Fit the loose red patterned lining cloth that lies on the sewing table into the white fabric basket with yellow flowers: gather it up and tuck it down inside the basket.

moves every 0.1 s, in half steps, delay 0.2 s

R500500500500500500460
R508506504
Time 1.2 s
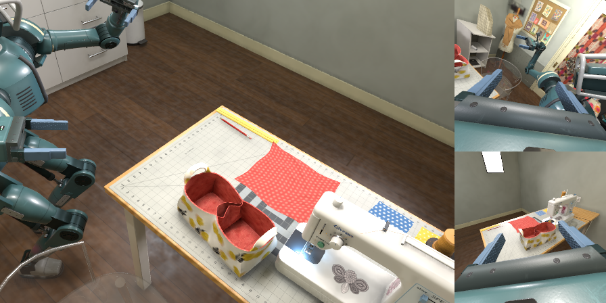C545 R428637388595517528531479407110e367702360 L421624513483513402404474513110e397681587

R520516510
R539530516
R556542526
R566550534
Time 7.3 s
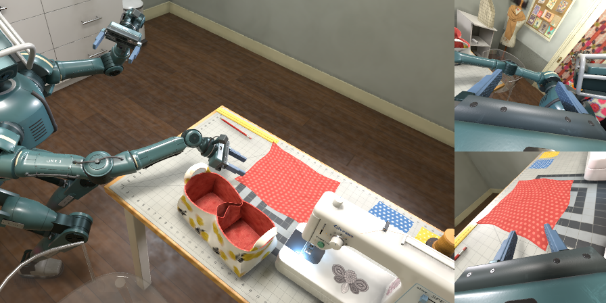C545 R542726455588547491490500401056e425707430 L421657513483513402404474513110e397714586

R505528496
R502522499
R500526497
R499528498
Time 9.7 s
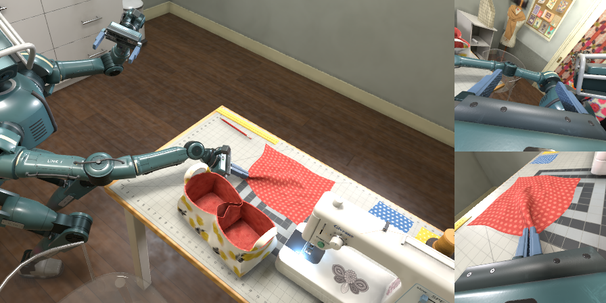C545 R544731452588547494494499400002e425708429 L421657513483513402404474513110e397714586

R452432502503500528500
R450434502501500529500
R448438503500500527500
R449444505500500524500
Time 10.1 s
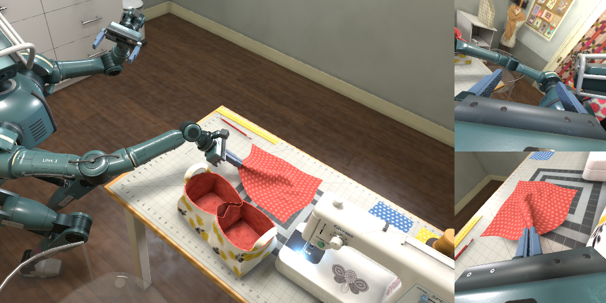C545 R535717453580560495494500400002e425699424 L421657513483513402404474513110e397714586

R460458502500502517500
R474472502500502510500
R487486499501500504500
hold
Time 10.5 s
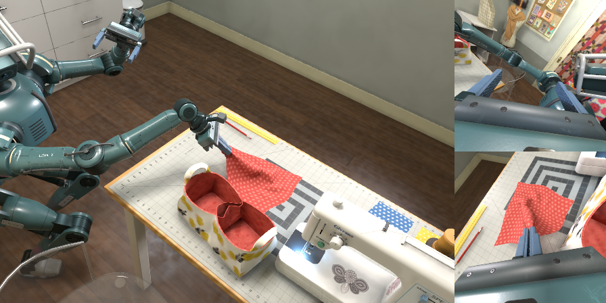C545 R524705454568573495494500400002e424690425 L421657513483513402404474513110e397714586

hold
hold
hold
hold
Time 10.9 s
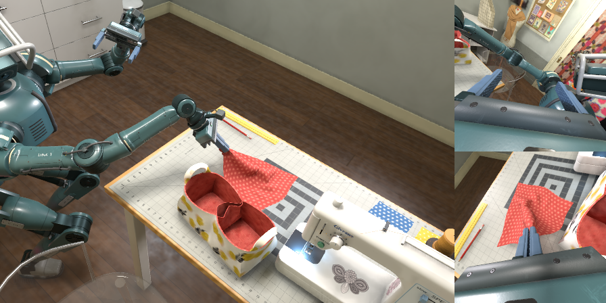C545 R523703454567575496494500400002e424689425 L421657513483513402404474513110e397714586

R501498502 L500498500
R500490500e500490503 L500490500e498490501
R500480500e500480500 L500480500e498480501
R500470500e502470499 L500470500e498470501
R500462500e502462499 L500464500e498462501
R500454500e500456503 L499456498e500456500
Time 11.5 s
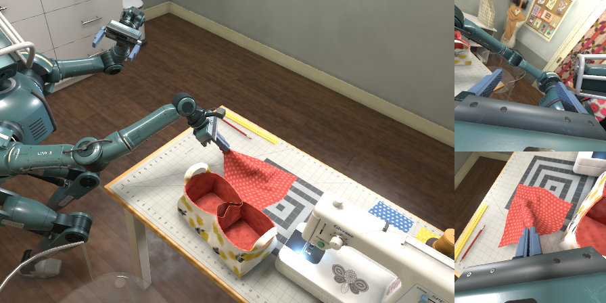C545 R523701454567574496494500400002e424687425 L421655513483513402404474513110e397712587

R500446500e497450507 L500446500e503448498
R498454501e500456503 L500452500e502454499
R500460500e500460500 L500460500e500460500
R502462499e500462500 L500464500e500462500
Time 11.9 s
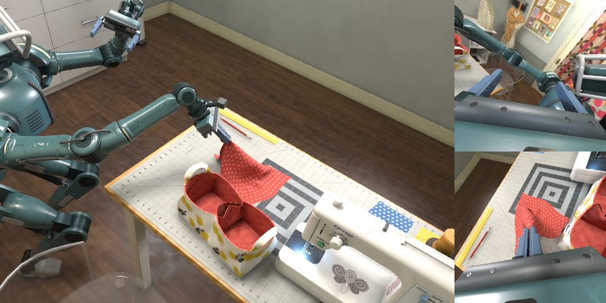C545 R523691454567575496494500400002e424678426 L421645513483513402404474513110e397702586

R500458500e500458500 L500460500e500460500
R500460500e500460500 L500460500e500460500
R502462499e500462500 L500462500e500462500
R500462500e500462500 L500462500e500462500
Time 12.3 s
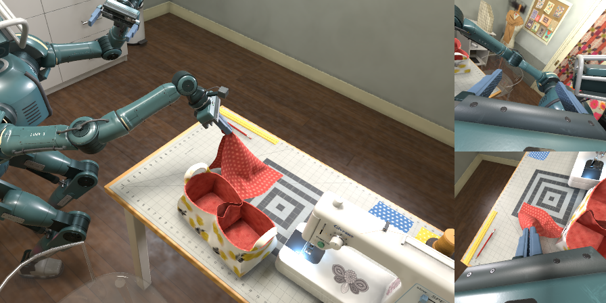C545 R523682454567575496494500400002e424669426 L421636513483513402404474513110e398693586

R500462500e500462497 L500464500e500464500
R499458498e500460500 L500458500e500460500
R500462500e500462500 L500462500e500462500
R500464500e500464500 L500464500e498464501
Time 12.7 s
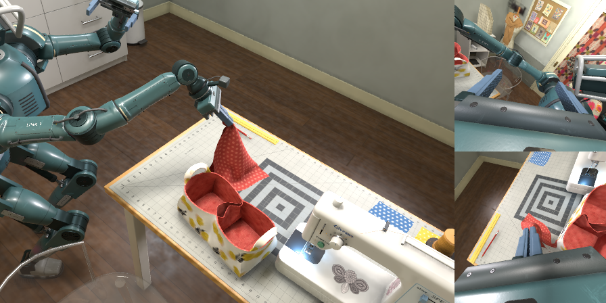C545 R523673454567574496494500400002e424660426 L421627513483513402404474513110e397685586

R500464500e500462500 L500462500e500462500
R500466500e500466500 L500466500e500466500
R500464500e500466500 L500466500e500466500
R500466500e502466499 L500466500e500466500
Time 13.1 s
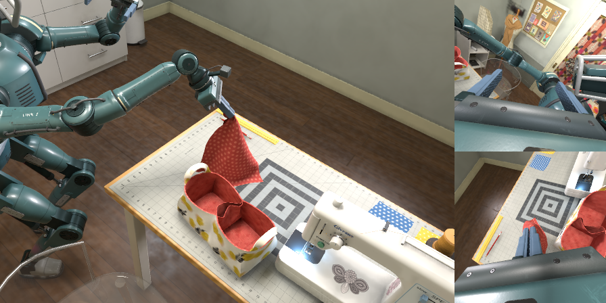C545 R523664454567574496494500400002e423650426 L421618512483513402404474513110e398675586

R500464500e500464500 L500464500e500464500
R500464500e500464500 L500464500e500464500
R500464500e500462500 L500464500e500464500
R500466500e500464500 L500466500e500466500
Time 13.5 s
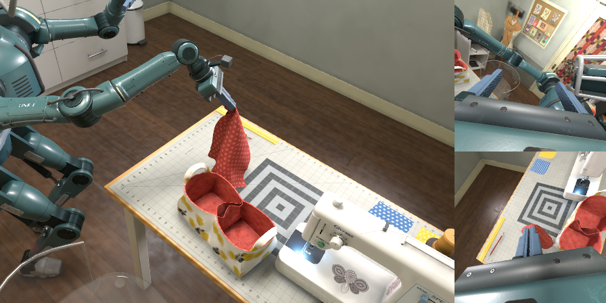C545 R523657454567575496494500400002e424644426 L421611512483513402404474513110e398669586

R500466500e500466500 L500466500e500466500
R500470500e502470499 L500470500e498468501
R500478500e503474493 L500478500e497476502
R500488500e501484494 L500488500e494486502
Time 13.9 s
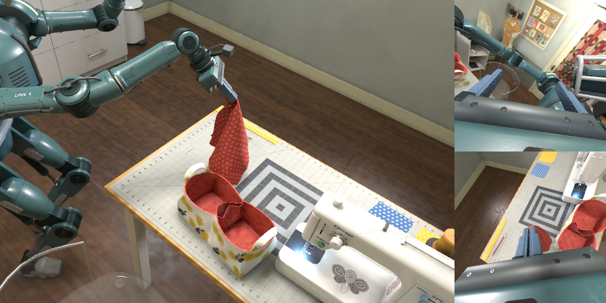C545 R523650454567574496494500400002e423637426 L421604512483513402404474513110e398661586

hold
hold
hold
L500498500
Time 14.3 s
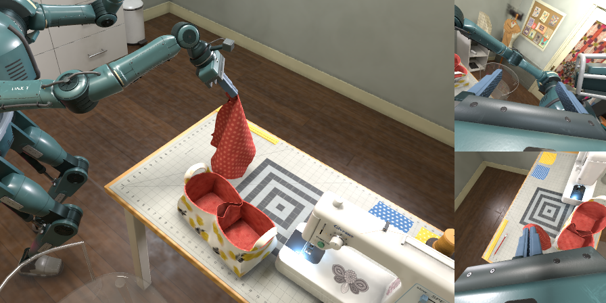C545 R523647454567574496494500400002e424633425 L421601512483513402404474513110e397658587

R500498500
hold
hold
hold
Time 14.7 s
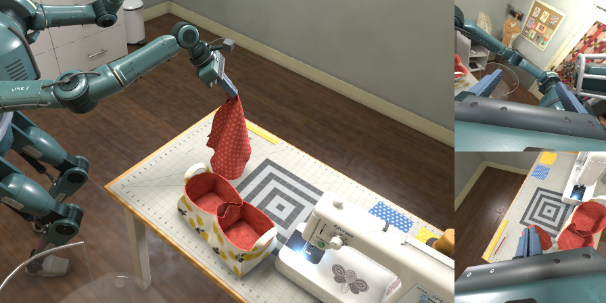C545 R523647454567574496494500400002e424633425 L421601513483513402404474513110e397658587

R496486498
R489470495
R483450490501502502500
R478436486
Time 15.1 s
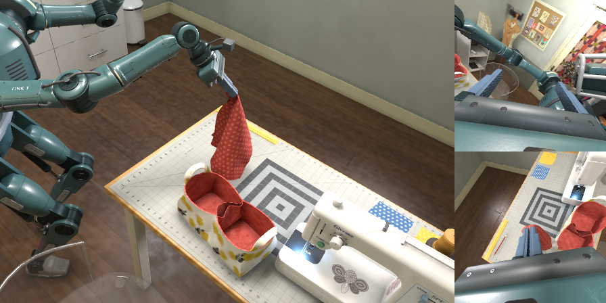C545 R523646454567574496494500400002e424633425 L421601513483513402404474513110e397658587

R473428483502504503500
R472428478504506505500
R476436470504506505500
R477446465504506505500
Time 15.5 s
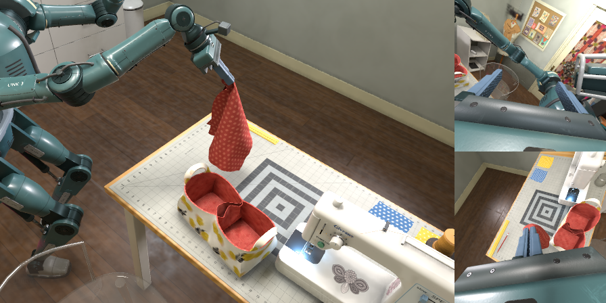C545 R517631451565576496491502400002e421624424 L421601513483513402404474513110e397658587

R479454454504506505500
R480462445504506505500
R483472436504508505500
R485482432504508505500
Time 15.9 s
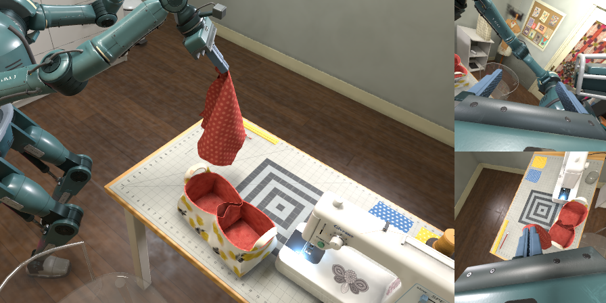C545 R512620442562578495487504401002e419617421 L421601513483513402404474513110e397658587

R487492428504506505500
R487496428504506505500
R489498434502506503500
R492500444502504503500
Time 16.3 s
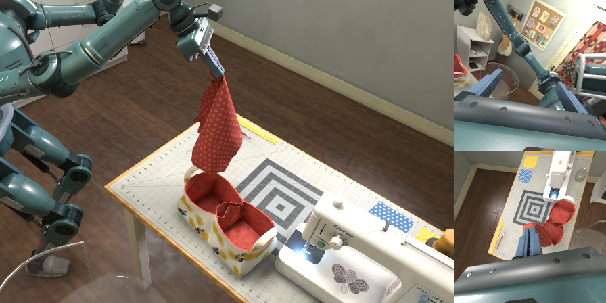C545 R509617429559580495483506402002e417616415 L421601513483513402404474513110e397658587

R494500457
R495500466501502502500
R498500480
hold
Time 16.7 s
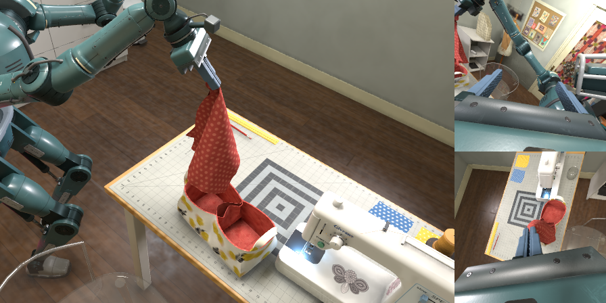C545 R507617416557582495479508402002e416616408 L421601513483513402404474513110e397658587

hold
hold
hold
hold
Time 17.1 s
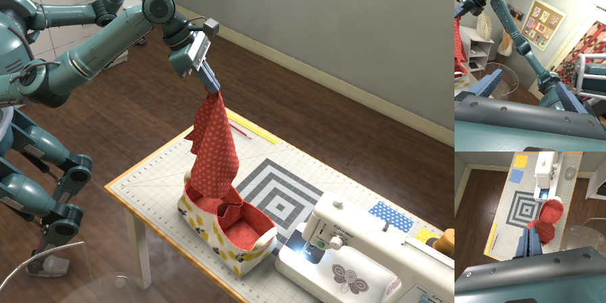C545 R506617414557582494479508403002e416616407 L421601513483513402404474513110e397658587

hold
hold
hold
hold
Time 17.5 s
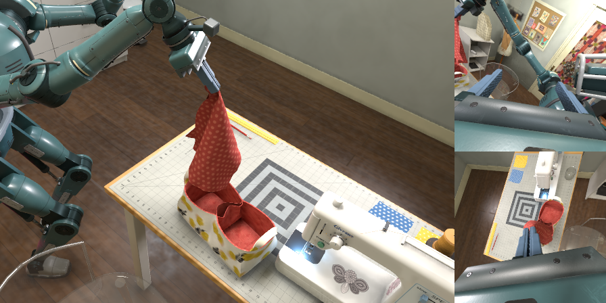C545 R506617414557582494479508403002e416616407 L421601513483513402404474513110e397658587

hold
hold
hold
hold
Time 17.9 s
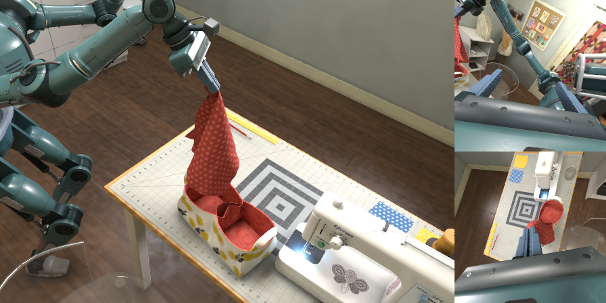C545 R506617414557582494479508403002e416616407 L421601513483513402404474513110e397658587

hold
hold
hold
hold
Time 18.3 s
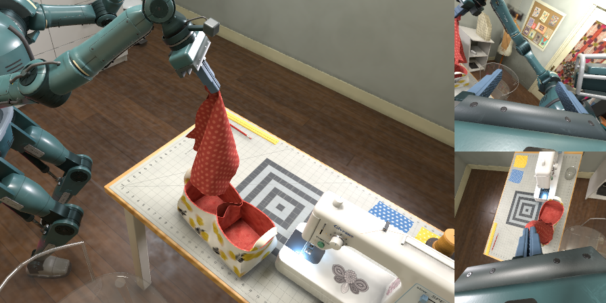C545 R506617414557582494479508403002e416616407 L421601513483513402404474513110e397658587

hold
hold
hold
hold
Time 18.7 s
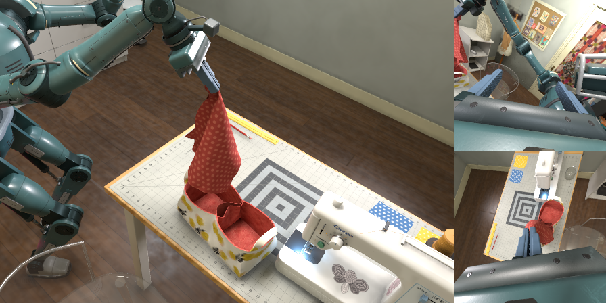C545 R506617414557582494479508403002e416616407 L421601513483513402404474513110e397658587

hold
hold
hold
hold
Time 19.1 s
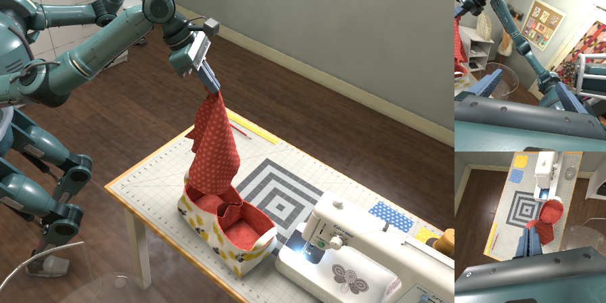C545 R506617414557582494479508403002e416616407 L421601513483513402404474513110e397658587

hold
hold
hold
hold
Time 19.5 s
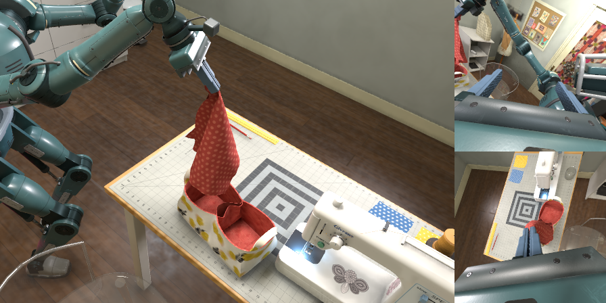C545 R506617414557582494479508403002e416616407 L421601513483513402404474513110e397658587

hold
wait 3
R504508502
R506516505
R511528505
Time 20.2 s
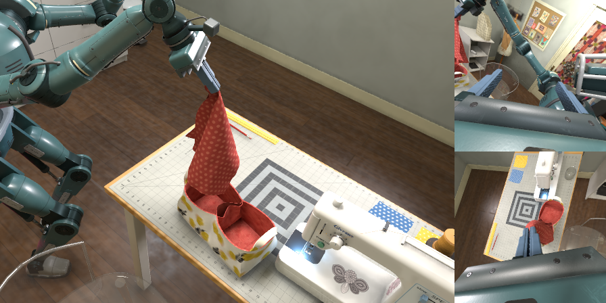C545 R507617414557582494479508403002e416617407 L421601513483513402404474513110e397658587

R517534503
R520538500
R522536496
R522534489
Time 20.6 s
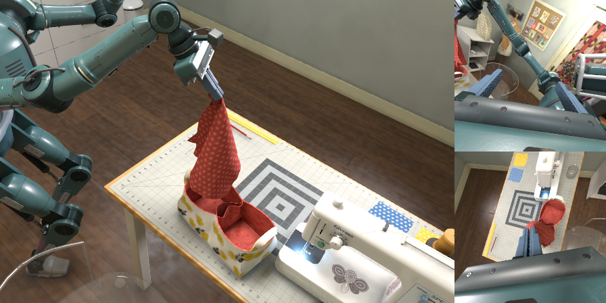C545 R509623415557582494479508403002e417620407 L421601513483513402404474513110e397658587

R519534486
R517536483
R513538481
R508538480
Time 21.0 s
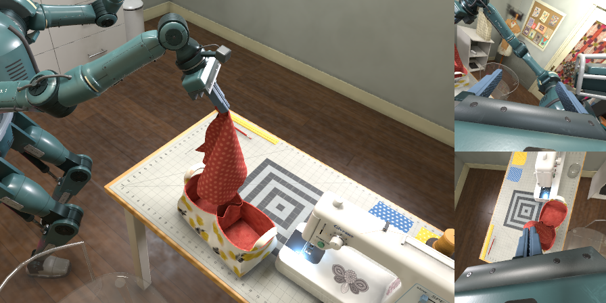C545 R514631413557582494479508403002e418623407 L421601513483513402404474513110e397658587

R500542480
R496548481
R492552481502502503500
R488560487504504505500
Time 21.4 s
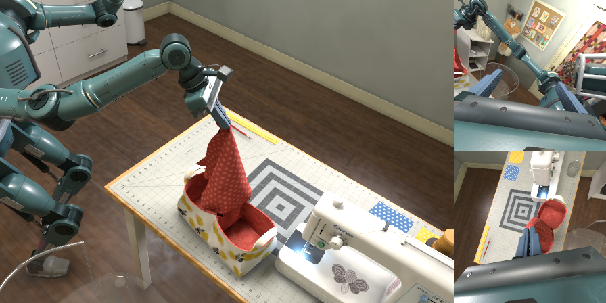C545 R515640408557582494479508403002e418629402 L421601513483513402404474513110e397658587

R487564492503504508500
R487572499504504509500
R488576504505506511500
R490582507504508512500
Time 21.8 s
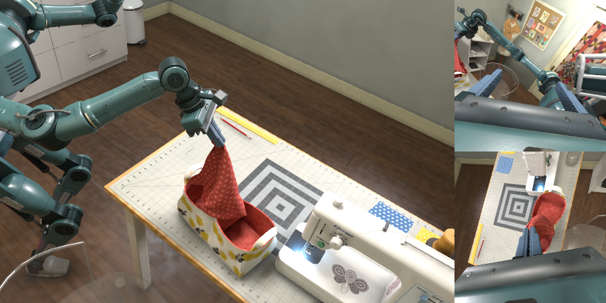C545 R513653406553584494476509403002e417637395 L421601513483513402404474513110e397658587

R492584506505508514500
R492584506506508515500
R494586505506508515500
R495590504506508515500
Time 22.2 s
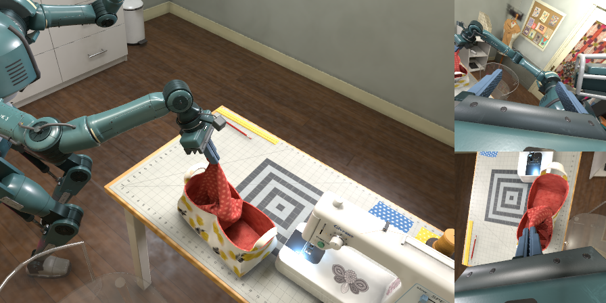C545 R511671407545589495470510405002e417644393 L421601513483513402404474513110e397658587

R497586502507508513500
R497584502507508513500
R498582501504508512500
R498582501503506510500
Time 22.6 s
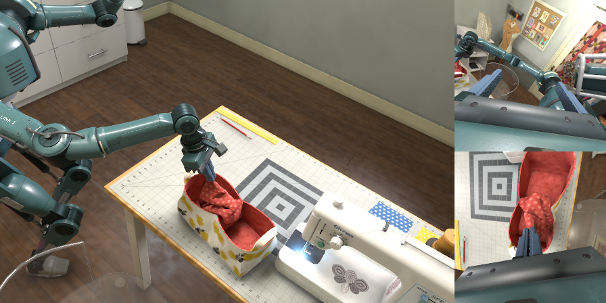C545 R510690408535594497463511408002e418651396 L421601513483513402404474513110e397658587

R497578500503504508500
R499572498504504505500
R500564500502502503500
R500556503
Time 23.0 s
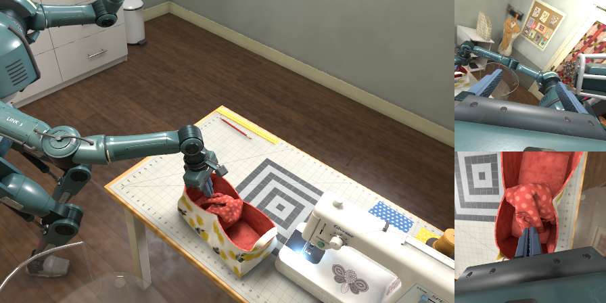C545 R509707408528596498459510410002e419657401 L421601513483513402404474513110e397658587

R500548500
R500540500
R500530500
R499516498
